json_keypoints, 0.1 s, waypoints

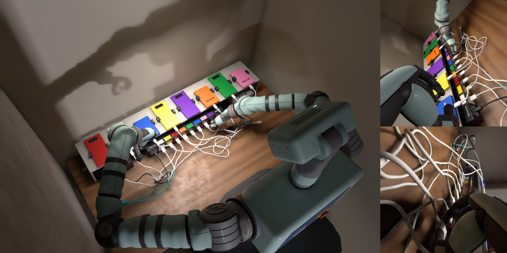R 513 -136 831, 51 8 -85, -2 100 7, 5, tips 15 26 91, 15 51 92, 5 38 52. L 473 228 1043, 9 2 -100, -26 97 0, 9, tips 15 -24 90, 14 -55 92, 5 -36 62. Base. Camera -86 446 2074, 44 -32 -84, -56 -83 2
{"right": {"points": [451.3, -144.6, 933.6, 513.3, -148.2, 830.1, 512.6, -122.8, 831.9], "thumb": [15.0, 26.3, 90.5], "index": [15.4, 50.5, 92.2], "middle": [5.5, 38.3, 52.3]}, "left": {"points": [462.2, 225.5, 1162.2, 468.8, 242.0, 1042.6, 476.3, 213.6, 1042.8], "thumb": [14.6, -23.7, 90.4], "index": [14.4, -55.2, 91.8], "middle": [5.5, -36.2, 62.5]}, "base": [0.0, 0.0, 0.000]}

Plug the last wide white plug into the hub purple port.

{"right": {"points": [453.1, -144.1, 934.0, 514.5, -145.7, 830.4, 514.0, -125.7, 831.8], "thumb": [15.6, 32.8, 88.3], "index": [16.5, 43.4, 89.0], "middle": [5.5, 37.3, 53.2]}, "left": {"points": [462.9, 224.9, 1162.1, 469.3, 242.0, 1042.5, 476.7, 213.2, 1042.5], "thumb": [14.6, -23.3, 90.7], "index": [14.2, -54.9, 91.7], "middle": [5.5, -36.2, 62.7]}, "base": [0.2, 0.0, 0.000]}
